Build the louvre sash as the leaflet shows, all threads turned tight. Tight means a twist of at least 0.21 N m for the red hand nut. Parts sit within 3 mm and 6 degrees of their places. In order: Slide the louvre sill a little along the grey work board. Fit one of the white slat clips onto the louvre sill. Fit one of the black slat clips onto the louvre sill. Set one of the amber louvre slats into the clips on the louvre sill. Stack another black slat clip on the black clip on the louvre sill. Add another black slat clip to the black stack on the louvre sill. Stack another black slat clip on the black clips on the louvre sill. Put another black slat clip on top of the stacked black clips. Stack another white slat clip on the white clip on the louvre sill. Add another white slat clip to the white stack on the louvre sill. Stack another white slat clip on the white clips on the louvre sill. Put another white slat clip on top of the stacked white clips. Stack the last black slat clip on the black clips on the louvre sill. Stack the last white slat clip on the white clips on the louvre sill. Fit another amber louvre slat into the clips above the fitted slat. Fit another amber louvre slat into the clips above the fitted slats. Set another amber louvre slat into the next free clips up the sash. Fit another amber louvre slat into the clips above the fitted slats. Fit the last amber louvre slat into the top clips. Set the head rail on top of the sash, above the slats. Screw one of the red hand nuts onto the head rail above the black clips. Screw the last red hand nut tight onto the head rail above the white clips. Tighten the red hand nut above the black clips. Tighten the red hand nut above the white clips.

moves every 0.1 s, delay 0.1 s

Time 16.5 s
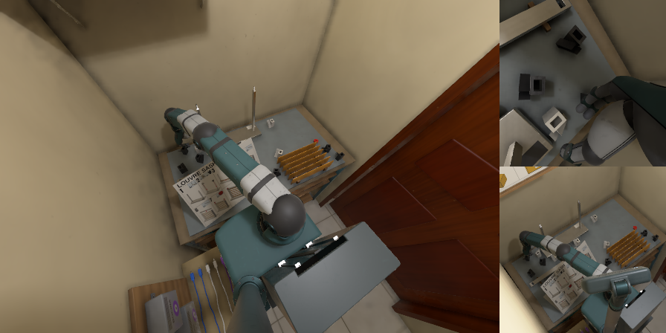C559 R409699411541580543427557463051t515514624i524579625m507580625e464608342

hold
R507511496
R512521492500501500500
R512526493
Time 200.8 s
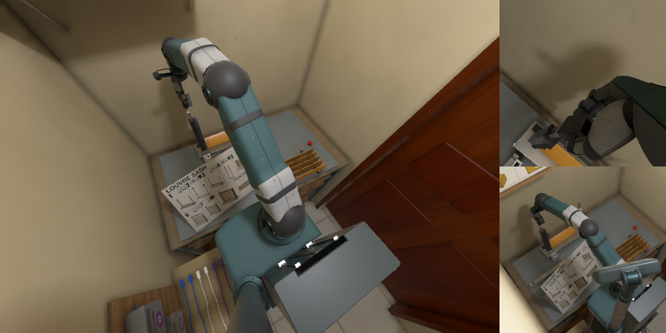C559 R423626413507597479451522585029t515525624i523569626m506569625e487555330

R500512500
R500512500
R499513500
R499513500
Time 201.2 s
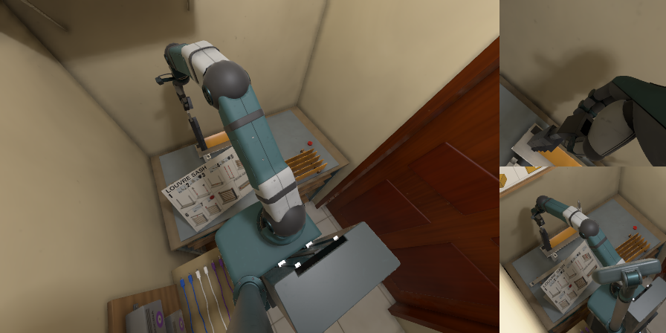C559 R422631414505598480452519585029t515525624i523569626m506569625e487555330

R499515499
R499516499
R499518499
R499519499501500501500
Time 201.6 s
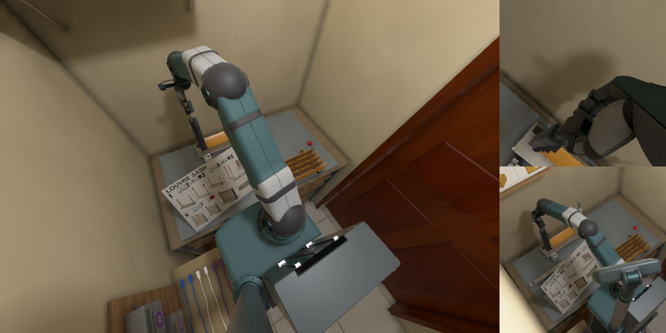C559 R422637413505598480452520585029t515525624i523568626m506568625e486556331

R500518499504501503500
R501516499506502505500
R501514499507502506500
R501513499507502506500
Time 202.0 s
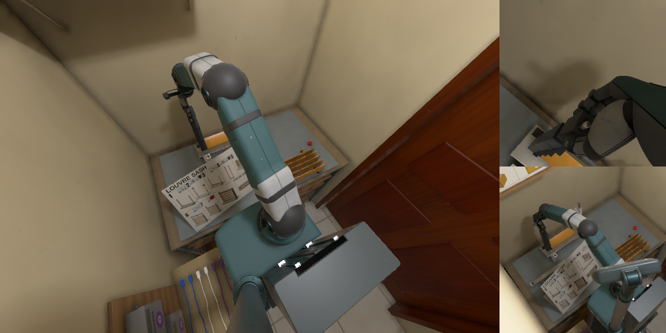C559 R422644413501599485452514587029t515525624i523568626m506568625e486556331

R501512499506503507500
R502511499506503506500t500508499i500496499m500496499
R501507499504501504500t500503500i500499500m500499500
R500505500t500499500i500501500m500501500
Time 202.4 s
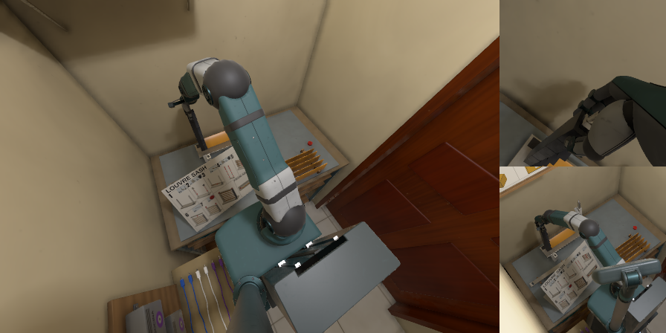C559 R422649413491599494455502589028t515525624i523568625m506568625e487554329

Rt500497500i500504500m500504500
Rt500495500i500505500m500505500
Rt500489500i500511500m500511500
Rt500492500i500508500m500508500
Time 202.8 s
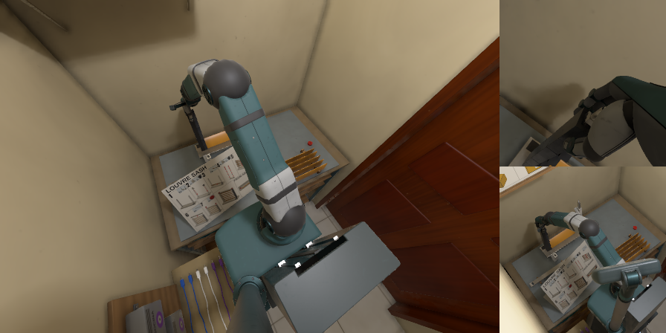C559 R422651413490599495455500589036t515521624i524572626m506572625e487554329

hold
hold
R503485501500501500500
R507472502
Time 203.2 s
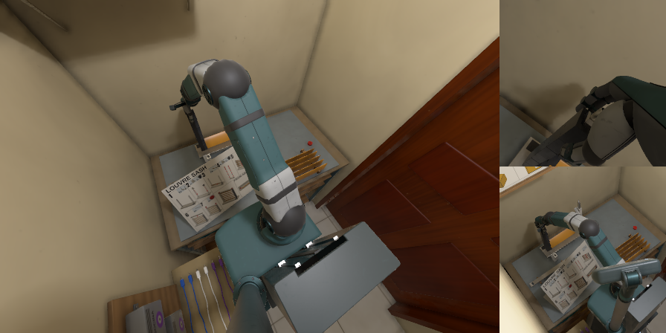C559 R422651413490599495455500589050t515514624i524579626m506579625e487554329

R518472508500504501500
R529485512500507502500
R537505510500508502500
R541523501500507501500
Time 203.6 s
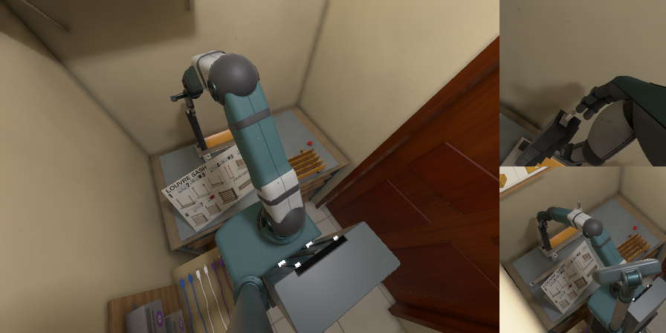C559 R428641416489599496460499592050t515514624i524579626m506579625e492550327

R539540488500505500500
R534550477500503499500
R530555472
R527552472
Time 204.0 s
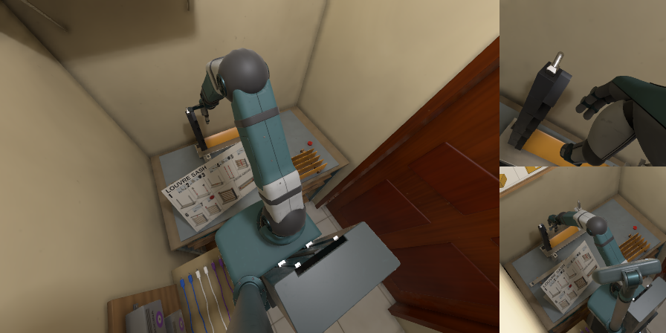C559 R443656412488599497467499594050t515514624i524579626m506579625e496548328

R522542477499500498500
R516530483
R508516492
hold
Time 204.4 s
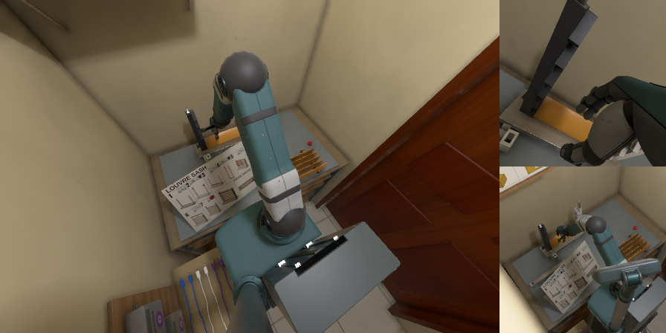C559 R453673402490599496467500595050t515514624i524579626m506579625e495551331

hold
hold
B496500503
B484500511
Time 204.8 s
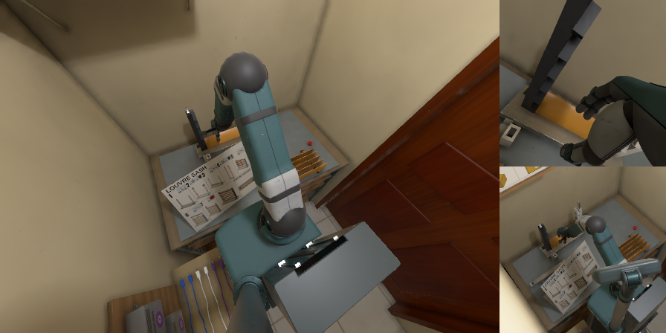C559 R453675402490599496467500595050t515514624i524579626m506579625e495552331

R501499499 B471499520
B466499525
R501498497 B473499520
hold
